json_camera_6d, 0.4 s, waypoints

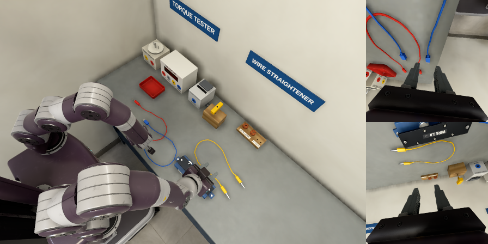R 103 188 782, 54 -12 84, -67 -67 33, 38. L -236 56 1006, -35 -4 94, -83 49 -28, 38. Base. Camera 996, 3 -47 -88
{"right": {"position": [0.103, 0.188, 0.782], "rotation": [-0.518, 0.734, 0.438, -0.666, -0.668, 0.333], "gripper": 0.038}, "left": {"position": [-0.236, 0.056, 1.006], "rotation": [0.447, 0.871, 0.204, -0.825, 0.489, -0.282], "gripper": 0.038}, "base": [0.000, 0.000, 0.000]}

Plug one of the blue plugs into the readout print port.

{"right": {"position": [0.103, 0.188, 0.782], "rotation": [-0.518, 0.734, 0.438, -0.666, -0.668, 0.333], "gripper": 0.038}, "left": {"position": [-0.238, 0.055, 1.011], "rotation": [0.454, 0.861, 0.229, -0.814, 0.506, -0.287], "gripper": 0.038}, "base": [0.000, 0.000, 0.000]}
